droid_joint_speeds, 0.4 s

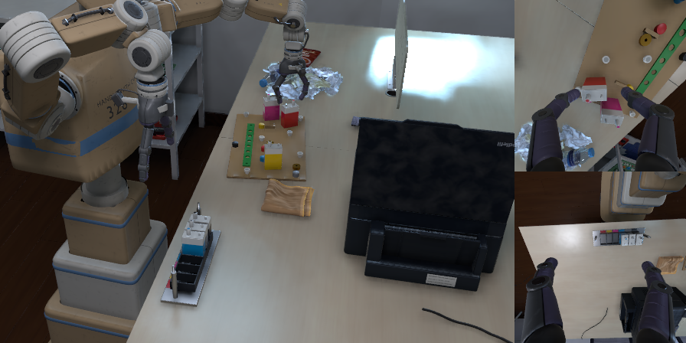R joints 153 36 -113 126 -74 48 86, 280 -245 386, 0 0 -100, 0 100 0, 126, tips 0 -74 146, 0 74 147. L joints 100 54 -128 45 -71 25 122, 394 609 130, 0 0 -100, -78 -62 0, 63, tips 0 40 146, 0 -39 147. Torso joints 504. Base. Camera 760 -1298 1094, -20 81 -55, 97 26 2

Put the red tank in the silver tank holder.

[0.00, 0.03, -0.02, 0.01, -0.01, -0.01, -0.03, 0.00, 0.000, 0.000, 0.000, 0.000, 0.000, 0.000, 0.02, 0.01, 0.02, 0.04, -0.02, -0.04, 0.02, 0.50, 0.000, 0.000, 0.000, 0.000, 0.000, 0.000, 0.000, -0.013, 0.086, 0.003]
